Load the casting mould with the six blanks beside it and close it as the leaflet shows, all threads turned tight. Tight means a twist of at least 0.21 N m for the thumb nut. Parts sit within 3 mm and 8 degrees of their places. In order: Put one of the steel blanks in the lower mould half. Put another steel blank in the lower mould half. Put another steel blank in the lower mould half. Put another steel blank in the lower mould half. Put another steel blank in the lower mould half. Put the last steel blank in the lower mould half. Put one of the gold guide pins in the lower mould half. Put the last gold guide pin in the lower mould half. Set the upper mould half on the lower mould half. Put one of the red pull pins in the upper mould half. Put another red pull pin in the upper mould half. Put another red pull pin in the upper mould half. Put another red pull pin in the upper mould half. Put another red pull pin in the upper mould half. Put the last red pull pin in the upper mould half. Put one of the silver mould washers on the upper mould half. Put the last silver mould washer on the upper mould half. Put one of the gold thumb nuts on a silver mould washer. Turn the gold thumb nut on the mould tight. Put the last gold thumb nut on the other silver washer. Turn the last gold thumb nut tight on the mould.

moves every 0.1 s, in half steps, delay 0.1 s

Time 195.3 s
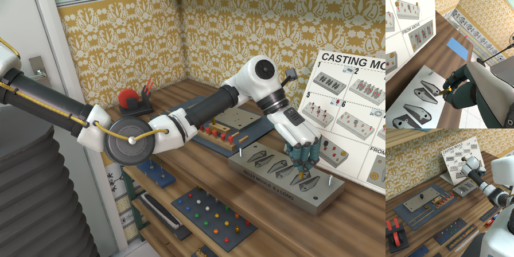C529 R553610390502600498563497423002t515537624i524555626m506552625r490541561l479540555e460578383

R511518472501510498500t500506498r499500499
R500512492t501505499
R496502499498500499500
R496496501
hold
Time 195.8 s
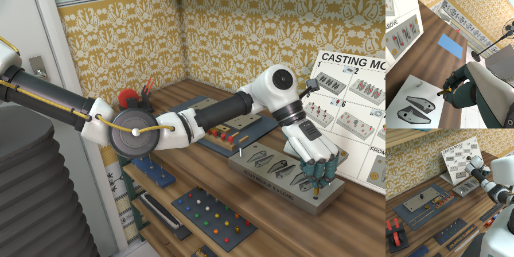C529 R557614382503600498555497417002t515537624i524555626m506552625r490541560l478540554e463575383

hold
R496500499501500502500
R499506498r500500501l501500501
R499506498501500502500
R496504499501500502500
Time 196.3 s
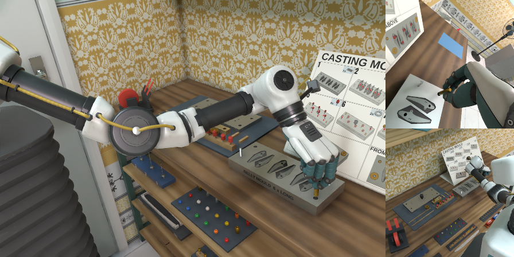C529 R557615382501600498555498417001t515537625i524555626m506552625r490541560l478540554e463575384

R496502499
R496502499
R496502499
R498500501
R498500501
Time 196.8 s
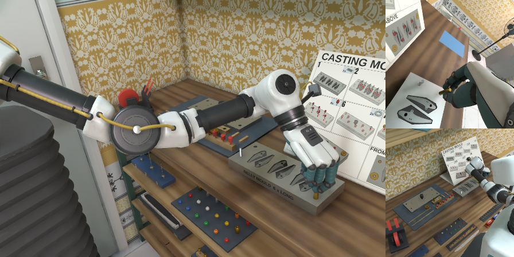C529 R557617381500600499555499417001t515537625i524555626m506552625r490541561l479540555e463575384

R496502499
R496504499
R496506499
R496504501
R496504501
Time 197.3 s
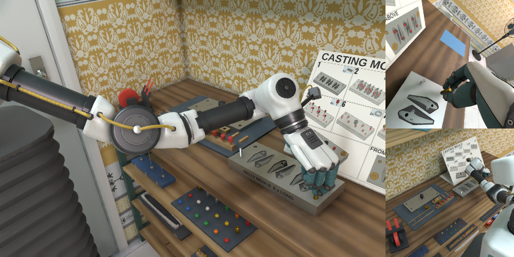C529 R557619381500600499555499417001t515537625i524555626m506552625r490541561l479540555e463575385

R496504499
hold
hold
R496496501
hold
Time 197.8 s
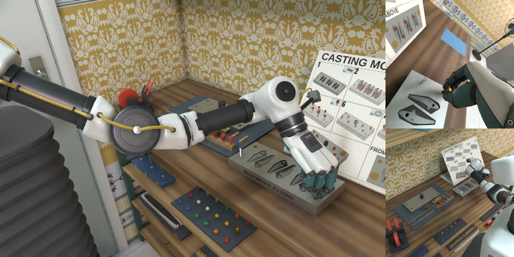C529 R557620381500600499555499417001t515537625i524555626m506552625r490541561l479540555e463575385

hold
R496496501
hold
hold
Ri500497499m500499500
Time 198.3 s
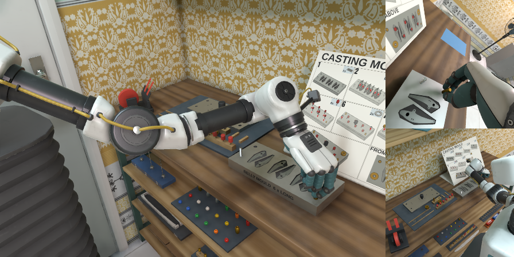C529 R557620382500600499555499417001t515537625i524555626m506552625r490541561l479540555e463575385

Rt500502500i500499500m500499500
Rt500499500i500501500m500501500
Rt500497500i500503500m500503500
Rt500495500i500504500m500505500
Rt500493500i500507500m500511500r500500502l500500501
Rt500496500m500508500l500499502
